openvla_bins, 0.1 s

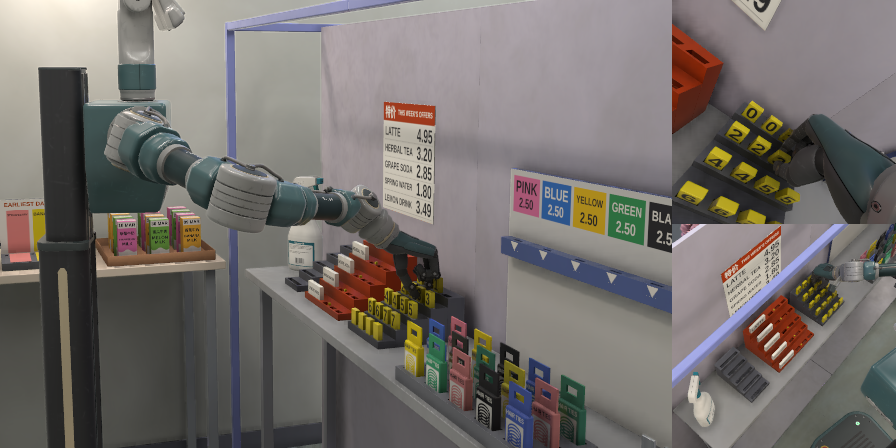R 167 131 1900, 19 96 22, 93 -24 29, 1, tips 15 35 124, 16 58 126, 6 43 74, -10 40 66, -21 39 60. Base. Camera 519, 0 -99 -16

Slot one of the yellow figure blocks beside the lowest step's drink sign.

128 125 128 128 128 128 0 129 129 128 128 127 127 128 128 128 128 128 128 128 128 128 128 128 128
